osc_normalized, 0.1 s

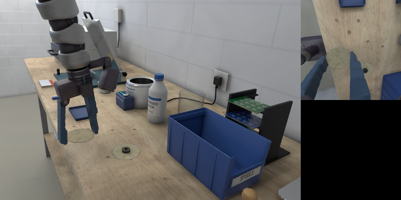R 520 129 43, 16 1 -99, 98 7 16, 85. Camera 321 -526 416, 50 79 -37, 85 -52 4

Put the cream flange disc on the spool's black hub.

[0.120, -0.011, 0.000, 0.000, -0.008, 0.067, -0.39]
